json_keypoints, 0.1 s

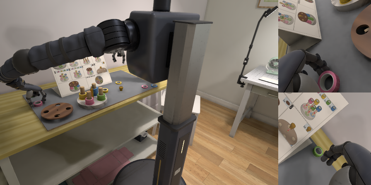R 599 -154 162, 0 0 -100, 91 42 0, 59, tips 15 10 125, 24 84 125, 6 84 125, -10 41 66, -22 39 59. L 532 459 25, 0 0 -100, -26 97 0, 43, tips 15 -18 125, 24 -75 125, 6 -75 125, -10 -40 66, -21 -39 60. Base. Camera -491 569 550, 67 -59 -45, -64 -77 4
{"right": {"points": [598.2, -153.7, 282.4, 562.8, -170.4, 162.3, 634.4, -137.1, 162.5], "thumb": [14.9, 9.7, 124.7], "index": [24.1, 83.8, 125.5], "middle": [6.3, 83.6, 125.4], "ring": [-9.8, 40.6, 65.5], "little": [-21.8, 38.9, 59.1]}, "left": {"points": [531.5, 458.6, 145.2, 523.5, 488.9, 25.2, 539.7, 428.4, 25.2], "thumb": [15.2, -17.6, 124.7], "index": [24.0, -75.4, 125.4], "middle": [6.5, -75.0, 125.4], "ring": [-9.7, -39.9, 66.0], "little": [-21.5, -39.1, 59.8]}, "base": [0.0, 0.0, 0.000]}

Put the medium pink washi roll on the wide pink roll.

{"right": {"points": [598.2, -153.7, 282.4, 562.6, -170.5, 162.3, 634.5, -137.1, 162.5], "thumb": [14.9, 9.3, 124.7], "index": [24.1, 84.0, 125.5], "middle": [6.3, 83.4, 125.4], "ring": [-9.8, 40.6, 65.7], "little": [-21.6, 38.9, 59.2]}, "left": {"points": [531.4, 458.6, 145.2, 525.3, 482.0, 25.2, 537.7, 435.6, 25.2], "thumb": [15.2, -20.6, 124.7], "index": [24.0, -74.4, 125.4], "middle": [6.5, -74.0, 125.4], "ring": [-9.7, -39.9, 66.1], "little": [-21.3, -39.1, 59.9]}, "base": [-0.1, 0.0, 0.000]}
